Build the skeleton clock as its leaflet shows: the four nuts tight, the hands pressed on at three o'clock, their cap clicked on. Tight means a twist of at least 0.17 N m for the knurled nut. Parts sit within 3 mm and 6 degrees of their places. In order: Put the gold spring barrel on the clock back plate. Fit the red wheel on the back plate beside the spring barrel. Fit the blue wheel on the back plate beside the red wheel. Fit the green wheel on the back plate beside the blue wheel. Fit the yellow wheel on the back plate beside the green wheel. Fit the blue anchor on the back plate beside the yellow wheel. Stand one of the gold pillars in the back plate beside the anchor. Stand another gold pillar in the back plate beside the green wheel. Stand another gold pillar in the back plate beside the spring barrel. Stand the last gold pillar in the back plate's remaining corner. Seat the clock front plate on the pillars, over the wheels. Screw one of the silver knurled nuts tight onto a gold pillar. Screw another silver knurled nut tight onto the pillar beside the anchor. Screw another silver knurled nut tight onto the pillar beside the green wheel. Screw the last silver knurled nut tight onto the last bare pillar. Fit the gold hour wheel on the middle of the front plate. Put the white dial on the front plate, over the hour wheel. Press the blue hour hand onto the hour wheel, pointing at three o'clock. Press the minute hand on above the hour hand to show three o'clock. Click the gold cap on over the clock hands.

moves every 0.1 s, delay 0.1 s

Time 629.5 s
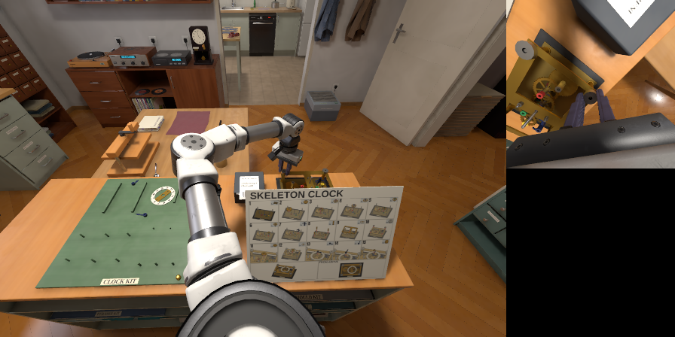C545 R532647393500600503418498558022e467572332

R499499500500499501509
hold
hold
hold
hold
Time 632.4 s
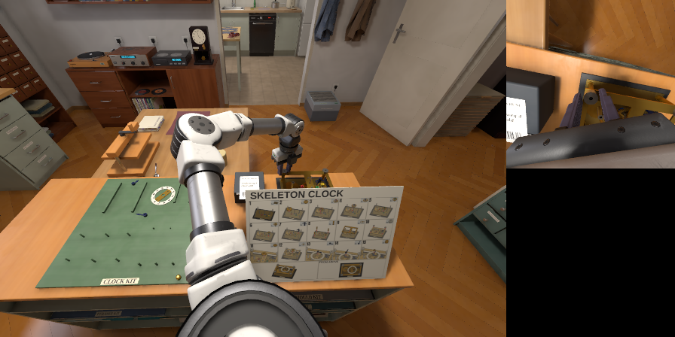C545 R532647393499600503578499562031e472559332

R500500500500443499500
R500501500500443499500
R500500500500442499500
R500500500501442499500
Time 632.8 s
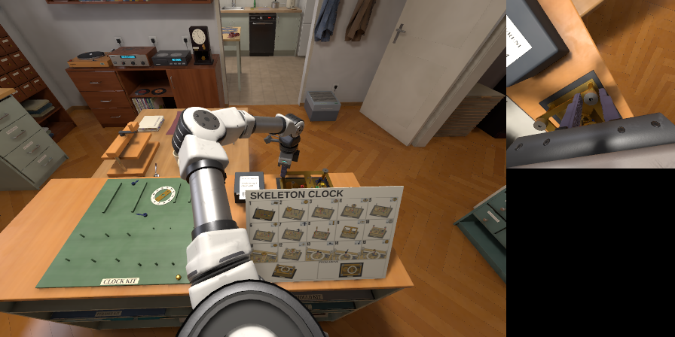C545 R532647394499600503508497600031e474555332

R500500499500446499500
R500500500500465500500
hold
R500500500500498500500
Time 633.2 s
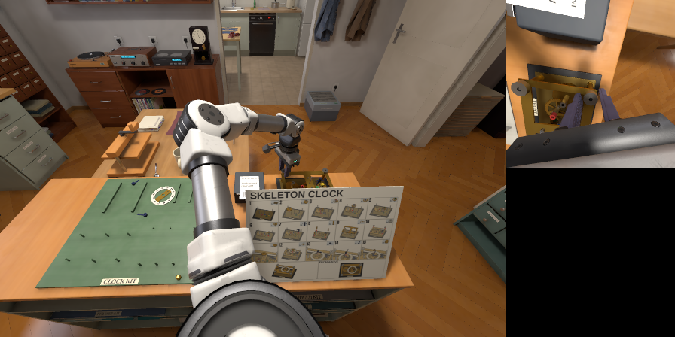C545 R532647393499600503458497591031e475553332

hold
R500500500500500500485
hold
hold
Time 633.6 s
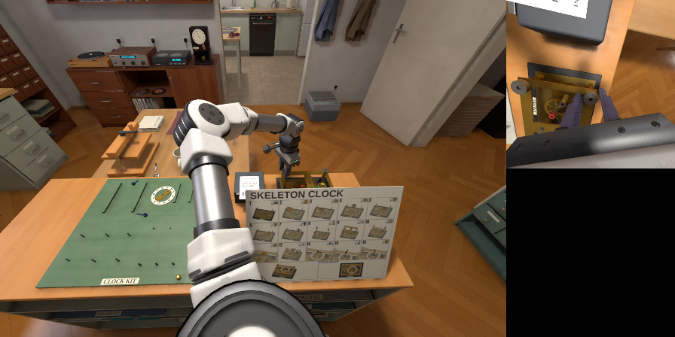C545 R532647394499600503457497590030e475553332

hold
R500500500500504500500
R500500500500523500500
R500500500500544500490
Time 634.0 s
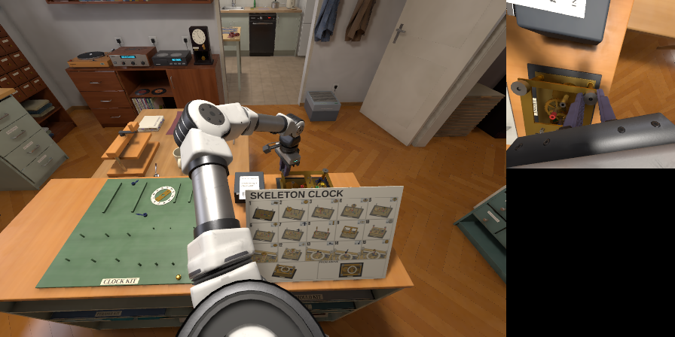C545 R532647393499600503462497592024e475553332

R500500500500555501500
R500500500500557501500
R500500500500558501500
R500500500500558501500
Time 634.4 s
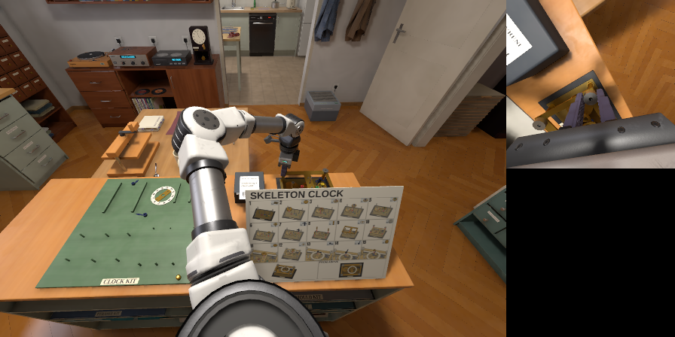C545 R532647393499600503546498589024e472557332

R500500500500558501500
R500500500499558501500
R500500500499558501500
R500500500500558501500
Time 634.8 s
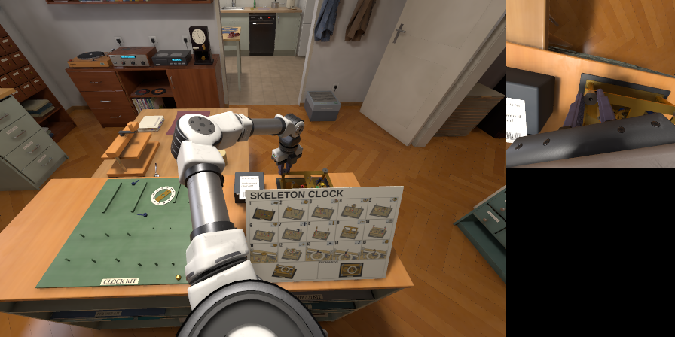C545 R532647393499600503593500536024e471560332

R499500500500558501500
R499500500500558501500
R499500500500557502500
R499499500500557502500
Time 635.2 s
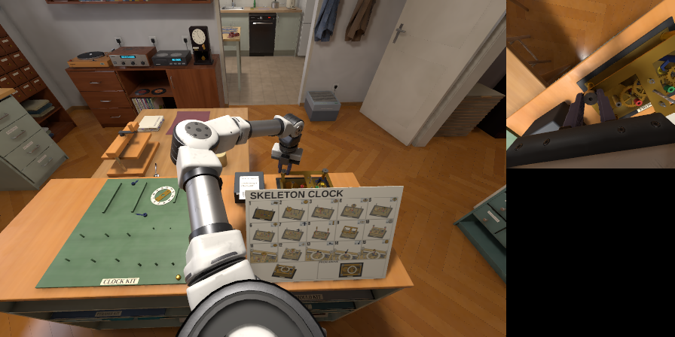C545 R532647393500600503585502447024e469564332

R499499500500558502500
R499499500500558502500
R499499500500558502500
R499499500500558501500
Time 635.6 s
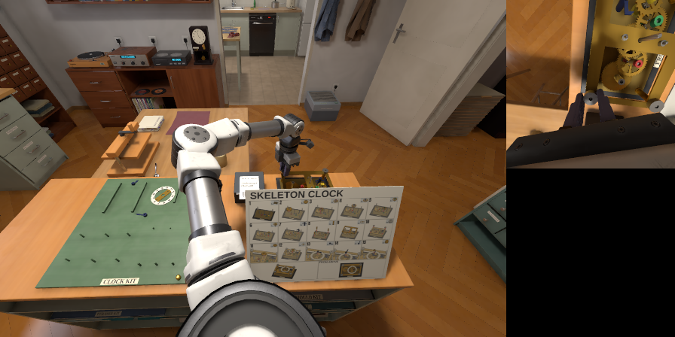C545 R532647393499600503529503404024e468566332

R499499500500558501500
R499499501500558501500
R499499501500558501500
R499499501500557501500
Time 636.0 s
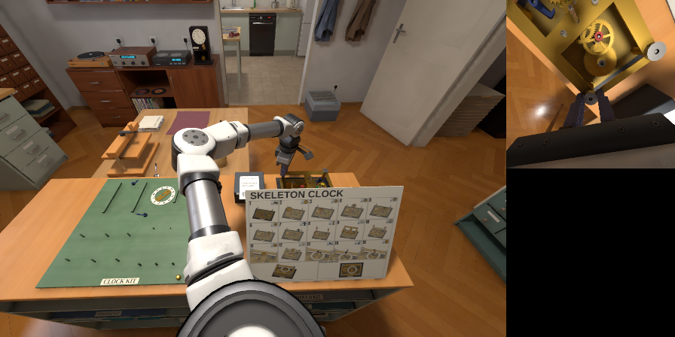C545 R532647393499600503449502414024e468568332

R499499501500557502500
R499499501500558502500
R499499501500558501500
R499500501500558501500
